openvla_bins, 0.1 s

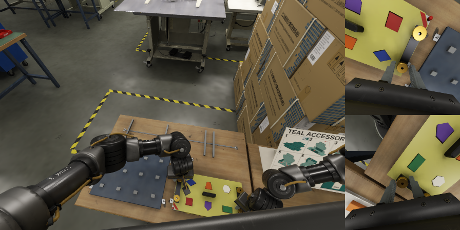R 302 417 654, 0 63 78, -65 -59 48, 36. L 34 310 739, 0 62 78, -100 1 0, 37. Base. Head -6 52. Camera 817, 0 -62 -78

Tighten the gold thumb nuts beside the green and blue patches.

128 128 128 128 128 128 85 128 128 128 128 128 128 86 128 128 128 128 128
